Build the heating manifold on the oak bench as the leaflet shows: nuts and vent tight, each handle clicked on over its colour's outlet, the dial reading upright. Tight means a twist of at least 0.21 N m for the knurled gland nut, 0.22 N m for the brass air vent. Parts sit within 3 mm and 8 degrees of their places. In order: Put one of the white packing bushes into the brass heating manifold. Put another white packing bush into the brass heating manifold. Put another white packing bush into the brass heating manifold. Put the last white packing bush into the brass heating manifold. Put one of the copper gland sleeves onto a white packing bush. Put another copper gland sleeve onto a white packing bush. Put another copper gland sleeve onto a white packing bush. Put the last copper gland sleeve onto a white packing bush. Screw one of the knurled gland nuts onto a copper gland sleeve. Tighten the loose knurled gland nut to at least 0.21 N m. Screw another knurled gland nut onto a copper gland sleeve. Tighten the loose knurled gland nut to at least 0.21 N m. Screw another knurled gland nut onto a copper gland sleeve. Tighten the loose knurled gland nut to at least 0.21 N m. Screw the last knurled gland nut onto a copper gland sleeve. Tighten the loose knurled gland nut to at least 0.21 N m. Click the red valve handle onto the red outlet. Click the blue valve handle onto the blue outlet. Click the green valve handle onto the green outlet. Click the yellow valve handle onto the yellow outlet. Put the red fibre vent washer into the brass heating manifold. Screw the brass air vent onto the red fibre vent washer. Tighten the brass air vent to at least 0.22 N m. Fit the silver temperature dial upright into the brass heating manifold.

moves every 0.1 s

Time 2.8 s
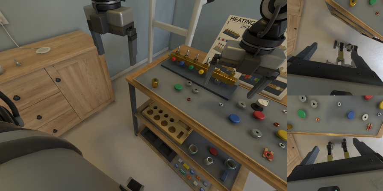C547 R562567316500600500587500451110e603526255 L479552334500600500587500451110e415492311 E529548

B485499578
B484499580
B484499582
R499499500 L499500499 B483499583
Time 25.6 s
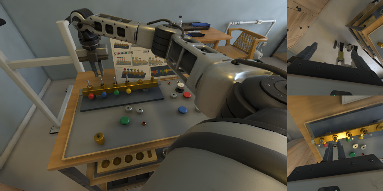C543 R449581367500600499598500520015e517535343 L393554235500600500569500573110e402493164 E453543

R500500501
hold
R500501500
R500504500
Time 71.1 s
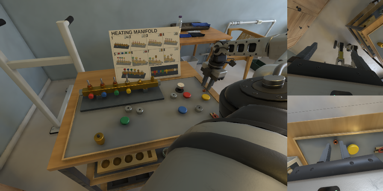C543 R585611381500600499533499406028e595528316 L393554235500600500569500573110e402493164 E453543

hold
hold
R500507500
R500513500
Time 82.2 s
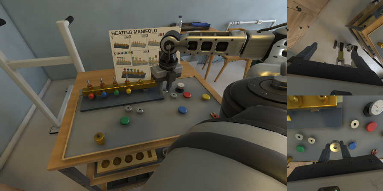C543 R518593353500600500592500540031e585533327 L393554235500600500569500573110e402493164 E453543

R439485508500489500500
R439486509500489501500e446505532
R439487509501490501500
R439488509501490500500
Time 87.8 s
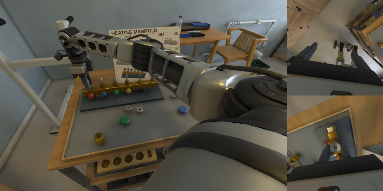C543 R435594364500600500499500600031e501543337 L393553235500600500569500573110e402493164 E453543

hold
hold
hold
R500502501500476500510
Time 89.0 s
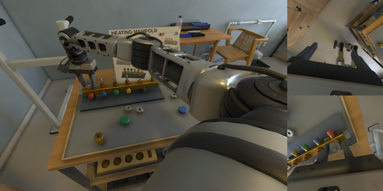C543 R435594364500600500400500495040e501541337 L393553235500600500569500573110e402493164 E453543

R500500500500441500500
R500500500500442501500
R500500500500442501500
R500500500500442500500
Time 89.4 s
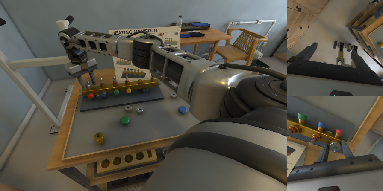C543 R435595365500600500441500419040e502541337 L393553235500600500569500573110e402493164 E453543

R500500500500441500500
R500500500500441500500
R500500500500442500500
R499500499500442500500
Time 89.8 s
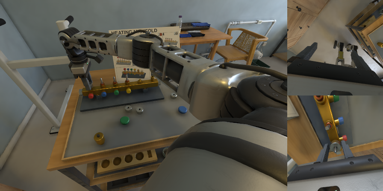C543 R435595364500600500526500403040e502540337 L393553235500600500569500573110e402493164 E453543

R500500500500441500500
R500500500500441500500
R500500500500442500500
R500499500500442500500
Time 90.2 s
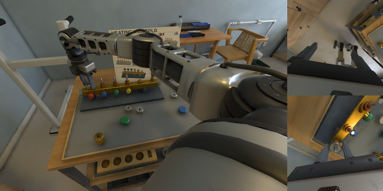C543 R435595364500600500592500460040e502539337 L393553235500600500569500573110e402493164 E453543

R500500500500442500500
R500500500500441500500
R500500500500449500487
R500500500500491500500
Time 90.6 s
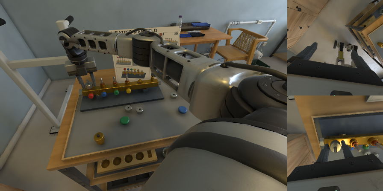C543 R435594364500600500591500542031e502539338 L393553235500600500569500573110e402493164 E453543

R500500500500536500500
R500501500500555500500
R500501500500559500494
R500501500500559500500
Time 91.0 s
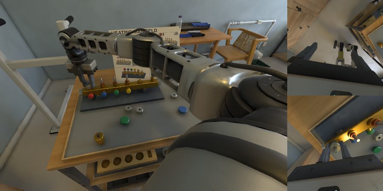C543 R435594365500600500597500475031e502539338 L393553235500600500569500573110e402493164 E453543

R499500500500558500500
R499500500500559500500
R499500500500559500500
R499500500500558500500
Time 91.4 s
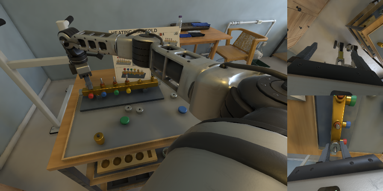C543 R435594364500600500541500409031e502540338 L393553235500600500569500573110e402493164 E453543

R499500500500558500500
R499500500500559500500
R499500501500559500500
R499500501500559500500
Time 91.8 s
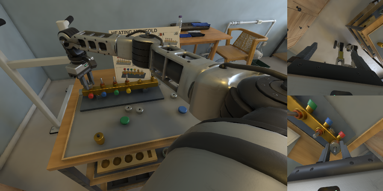C543 R435595364501600500454500411031e502540337 L393553235500600500569500573110e402493164 E453543

R499500501500559500500
R499500501501559500500
R499500500501559500500
R500500500500558500500
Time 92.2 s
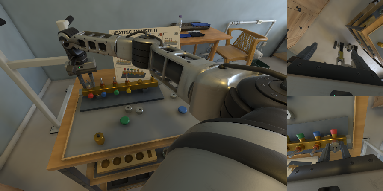C543 R435595364500600500402500481031e501541337 L393553235500600500569500573110e402493164 E453543

R500500500500558500500
R500500500500559500500
R499500500500559500500
R499500500500559500500
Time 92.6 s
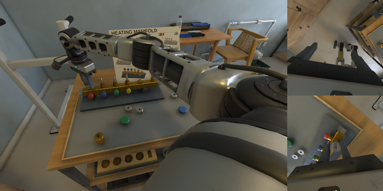C543 R435595364500600500424500564031e502541337 L393553235500600500569500573110e402493164 E453543

R499500500500558500500e499507498
R499500500500558500500
R499500501500555500500
R499500501500534500500
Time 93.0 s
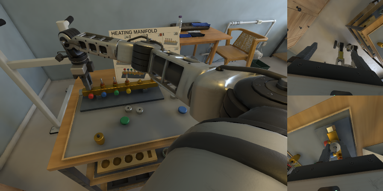C543 R435595364500600500500500600031e501544337 L393554235500600500569500573110e402493164 E453543

R499500501500512500500
hold
hold
R499500501500475500510
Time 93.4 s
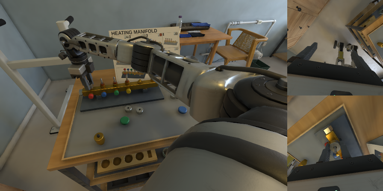C543 R435595364500600500511500599031e501544337 L393554235500600500569500573110e402493164 E453543

R499500501500450500500
R500501500500441500500
R501500500500441500500
R501499500500441500500
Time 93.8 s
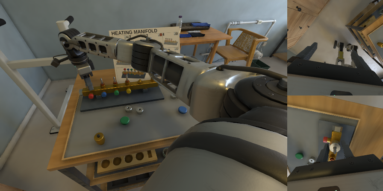C543 R435595364500600500434500576041e501543337 L393554235500600500569500573110e402493164 E453543

R500500500500441500500
R500500500500442500500
R500500500500442500500
R500500500500441500500
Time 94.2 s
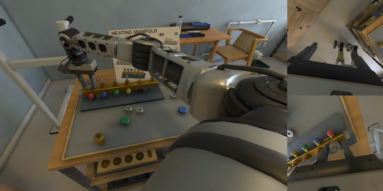C543 R435595364500600500400500496041e501542337 L393554235500600500569500573110e402493164 E453543

R500500500500441500500
R500500500500442501500
R500500500500442501500
R500500500500441500500
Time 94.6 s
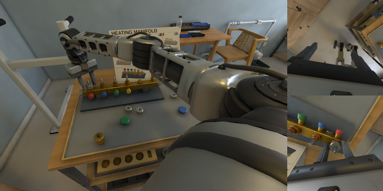C543 R435595364500600500441500420041e502541337 L393554235500600500569500573110e402493164 E453543

R500500500500441500500
R500500500500442500500
R500500500500442500500
R500500500500441500500
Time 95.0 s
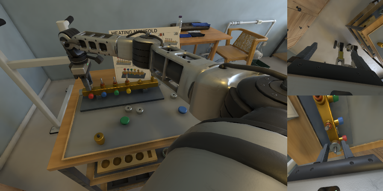C543 R435595364500600500526500403041e502540337 L393554235500600500569500573110e402493164 E453543

R500500500500441500500
R500500500500441500500
R500500500500442500500
R500500500500442500500
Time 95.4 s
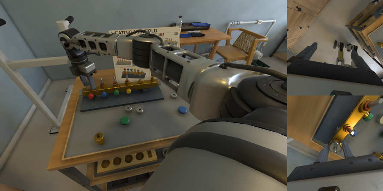C543 R435595364500600500592500460041e502540338 L393554235500600500569500573110e402493164 E453543

R500500500500441500500
R500500500500441500500
R500500500500450500486
R500500500500491500500
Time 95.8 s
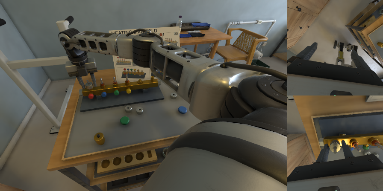C543 R435595364500600500591500542035e502539338 L393554235500600500569500573110e402493164 E453543

R500500500500535500500
R500500500500555500500
R500500500500559500500
R500500500500559500495
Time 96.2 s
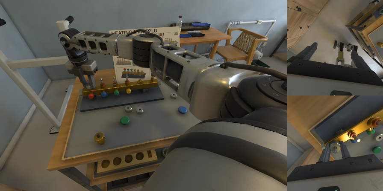C543 R435595364500600500597500475031e502540338 L393554235500600500569500573110e402493164 E453543

R500500500500559500500
R500500500500559500500
R500500500500558500500
R500500500500558500500
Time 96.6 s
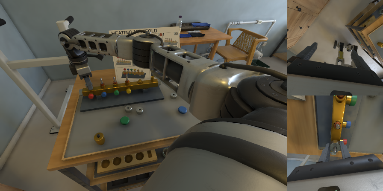C543 R435595364500600500541500409031e502540338 L393554235500600500569500573110e402493164 E453543

R499500500500559500500
R499500500500559500500
R500500501500558500500
R500500501500558500500
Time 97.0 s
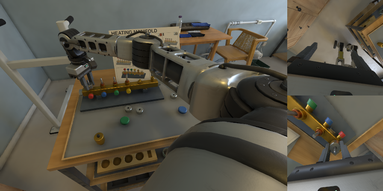C543 R435595364500600500455500411031e502541337 L393554235500600500569500573110e402493164 E453543

R500500501500559500500
R499500501500559500500
R500500501500559500500
R500500501500559500500
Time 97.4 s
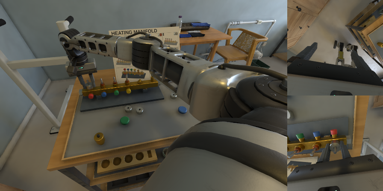C543 R435595364500600500402500480031e502541337 L393554235500600500569500573110e402493164 E453543

R500500501500559500500
R500500501500558500500
R500500501500558500500
R500500501500559500500
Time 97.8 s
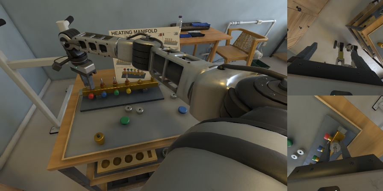C543 R435595364500600500423500564031e502542337 L393554235500600500569500573110e402493164 E453543

R500500501500559500500
R500500501500559500500
R500500501500554500500
R500500501500534500500
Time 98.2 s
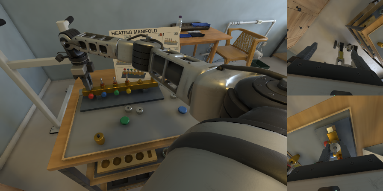C543 R435595364500600500499500600031e502543337 L393554235500600500569500573110e402493164 E453543

hold
hold
hold
R500500500500476500510
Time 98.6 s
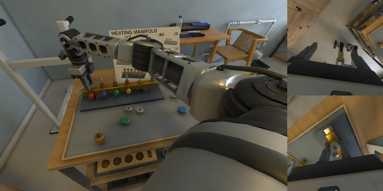C543 R435595364500600500510500600031e502543337 L393554235500600500569500573110e402493164 E453543

R500500500500453500500
R500500500500445500500
R500500501500444500500
R500500500500444500500
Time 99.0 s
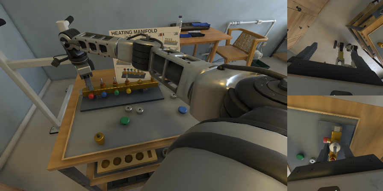C543 R435595365500600500437500578041e502542337 L393554235500600500569500573110e402493164 E453543

R500500500500444500500
R500500500500445500500
R500500500500445500500
R500499500500444500500
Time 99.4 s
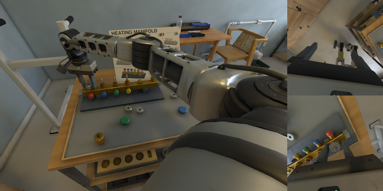C543 R435596364500600500400500504041e501541337 L393554235500600500569500573110e402493164 E453543

R500499500500444500500
R500500500500444500500
R500501500500444501500
R500500500500445501500
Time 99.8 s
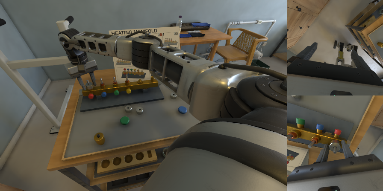C543 R435595364500600500432500427041e502541337 L393554235500600500569500573110e402493164 E453543

R500500500500445500500
R499500500500444500500
R500500500500444500500
R500500500500445500500
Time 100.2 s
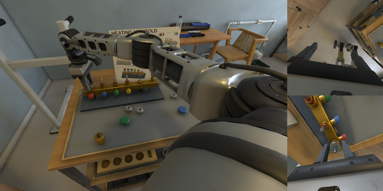C543 R435595364500600500510500400041e502540337 L393554235500600500569500573110e402493164 E453543

R500500500500445500500
R500500500500444500500
R500500500500452500486
R500500500500492500500
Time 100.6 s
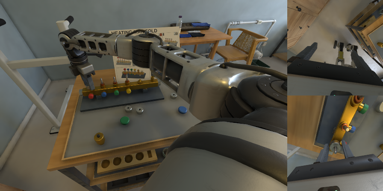C543 R435595364500600500578500438035e502540337 L393554235500600500569500573110e402493164 E453543

R500500500500534500500
R500500500500553500500
R499500500500556500500
R499500500500556500494
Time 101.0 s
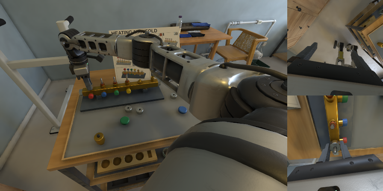C543 R435595364500600500524500403031e502540337 L393554235500600500569500573110e402493164 E453543

R499500501500556500500
R499500501500556500500
R499500501500556500500
R499500501501556500500
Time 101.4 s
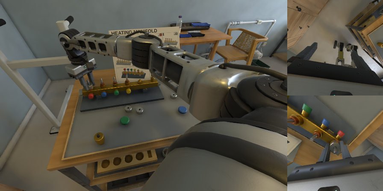C543 R435596364500600499442500418031e501540337 L393554235500600500569500573110e402493164 E453543

R499500501501556500500
R500500501501556500500
R500500501500556500500e501506499
R500500501500557500500
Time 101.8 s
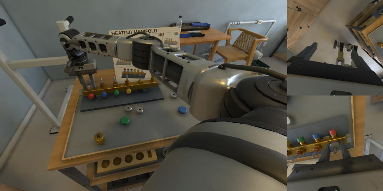C543 R435596364500600500401500490031e502542337 L393554235500600500569500573110e402493164 E453543

R499500501500557500500
R499500501500556500500
R500500501500553500500
R500500501500541500500
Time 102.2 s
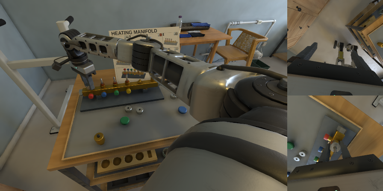C543 R435596364500600500426500568031e502543337 L393554235500600500569500573110e402493164 E453543

R500499501500526500500
R500499501500512500500
R500499500500504500500
hold
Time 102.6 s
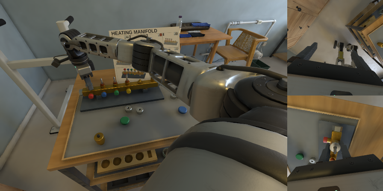C543 R435596364500600500445500583031e502543337 L393554235500600500569500573110e402493164 E453543

hold
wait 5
R500498500500512500500
R500498500500523499500
R500498500500517500500
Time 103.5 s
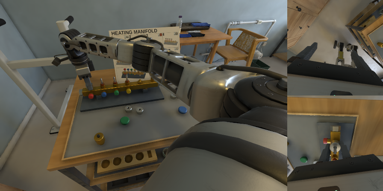C543 R435596364500600500460500592031e502543337 L393554235500600500569500573110e402493164 E453543

R500498500500506500500
hold
hold
hold
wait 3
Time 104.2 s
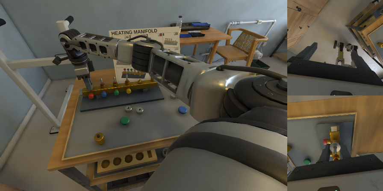C543 R435596364500600500464500593031e502544337 L393554235500600500569500573110e402493164 E453543

R500497500500513500500
R500497500500524500500
R500497500500518500500
hold
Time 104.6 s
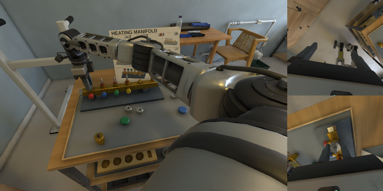C543 R435596364500600500486500599032e502544337 L393554235500600500569500573110e402493164 E453543

hold
R500498500500501500512
hold
hold
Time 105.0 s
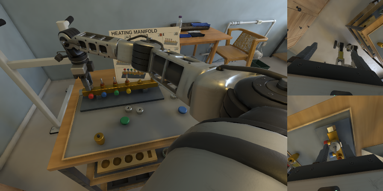C543 R435595364500600500487500599044e502543337 L393554235500600500569500573110e402493164 E453543

hold
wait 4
R500501500
R500502500
R500502500
